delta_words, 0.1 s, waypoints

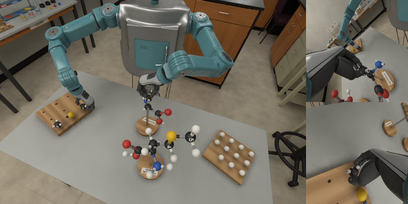R -360 723 561, -48 88 7, 87 48 -11, 43, tips 15 18 124, 24 76 125, 7 76 125. L 6 508 467, 0 100 0, 96 0 -26, 11, tips 15 -33 124, 24 -60 125, 6 -60 126. Base. Camera 779, 4 77 64, 100 -5 0

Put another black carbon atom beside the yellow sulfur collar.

R left 1 down 2 tipaway 0 close 16t500507501i500490501m500495500 L right 1 down 4 tipaway 0 close 1t500500500i500501500m501501499 B500500500
